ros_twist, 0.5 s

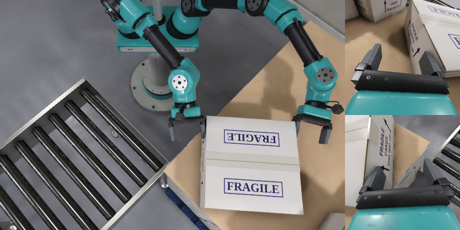R 791 133 1241, 81 10 -58, 6 -99 -9, 91. L 799 548 1247, 94 -24 -26, -24 -97 4, 91. Camera 1017 70 2102, -33 1 -94, 0 100 1

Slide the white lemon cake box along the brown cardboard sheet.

right_twist: {linear: {x: 0.018, y: -0.002, z: 0.000}, angular: {x: 0.00, y: 0.00, z: 0.00}}
right_gripper: {position: 0.094}
left_twist: {linear: {x: 0.017, y: -0.003, z: 0.000}, angular: {x: 0.00, y: -0.01, z: 0.00}}
left_gripper: {position: 0.094}
